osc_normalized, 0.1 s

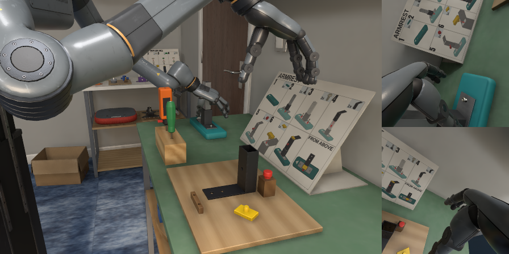R 588 -147 323, 0 0 -100, 100 0 0, 96, tips 17 -13 122, 29 106 124, 6 107 125, -18 107 121. L 537 418 87, 19 34 -92, -95 29 -9, 96, tips 17 13 122, 29 -106 123, 6 -105 124, -13 -40 66. Camera 405 -678 400, 4 95 -32, 100 -4 -1

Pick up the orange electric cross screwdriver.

[0.000, 0.000, 0.000, 0.000, 0.000, 0.000, -1.00, 0.000, 0.000, 0.000, 0.000, 0.000, 0.000, 0.000, 0.000, 0.000, 0.000, 0.000, 0.000, -0.012, -0.006, 0.056, 0.000, 0.000, 0.000, -0.77, 0.000, -0.035, -0.001, 0.001, 0.029, -0.002, 0.000, 0.034, -0.001, 0.000, 0.000, 0.000]
